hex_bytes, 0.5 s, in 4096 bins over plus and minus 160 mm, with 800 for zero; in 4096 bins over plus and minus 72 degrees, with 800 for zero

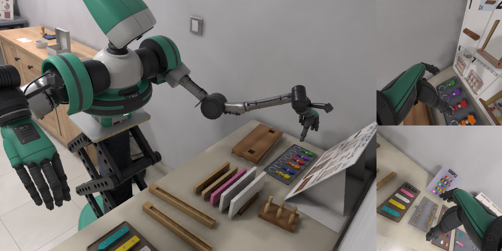R -258 421 439, 0 100 0, 74 0 -68, 96, tips 15 -12 123, 21 106 124, 4 106 125, -13 107 122, -28 104 102. L 537 609 990, 12 99 -7, -70 4 -71, 96, tips 15 12 123, 23 -106 124, 6 -106 125, -10 -40 66, -21 -39 60. Base. Camera 738, 3 52 85, 100 -6 0

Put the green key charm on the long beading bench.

8008008008008008000008008008008008008008008008008008008008008008007EB78E8AB80080080028480177680E8088C281180089A800800800800800800800800800800
